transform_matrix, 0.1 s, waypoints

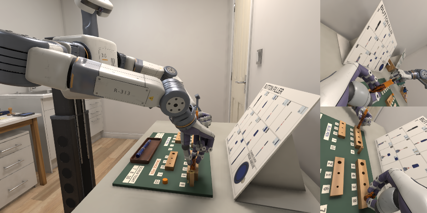R 545 -313 865, -2 -2 -100, 57 82 -3, 10, tips 15 34 125, 24 58 125, 6 59 126, -10 40 60, -21 39 55. L 550 33 888, -39 -92 1, -92 39 8, 9, tips 14 -33 125, 23 -56 126, 6 -57 125, -10 -43 56, -22 -41 51. Base. Camera 570 -825 1121, -22 96 -18, 97 22 -3
right matrix: -0.818 0.575 -0.023 0.545 0.575 0.818 -0.016 -0.313 0.010 -0.027 -1.000 0.865; gripper: 0.010; thumb: 0.015 0.034 0.125; index: 0.024 0.058 0.125; middle: 0.006 0.059 0.126; ring: -0.010 0.040 0.060; little: -0.021 0.039 0.055
left matrix: 0.077 -0.919 -0.386 0.550 -0.021 0.386 -0.922 0.033 0.997 0.079 0.011 0.888; gripper: 0.009; thumb: 0.014 -0.033 0.125; index: 0.023 -0.056 0.126; middle: 0.006 -0.057 0.125; ring: -0.010 -0.043 0.056; little: -0.022 -0.041 0.051
base: 0.000 0.000 0.000

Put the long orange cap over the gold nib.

right matrix: -0.818 0.575 -0.023 0.545 0.575 0.818 -0.016 -0.313 0.010 -0.026 -1.000 0.870; gripper: 0.000; thumb: 0.016 0.042 0.122; index: 0.023 0.054 0.124; middle: 0.006 0.054 0.124; ring: -0.010 0.041 0.057; little: -0.021 0.040 0.053
left matrix: 0.070 -0.920 -0.386 0.549 -0.015 0.386 -0.922 0.034 0.997 0.071 0.013 0.889; gripper: 0.000; thumb: 0.017 -0.057 0.116; index: 0.021 -0.044 0.121; middle: 0.005 -0.047 0.119; little: -0.021 -0.041 0.051
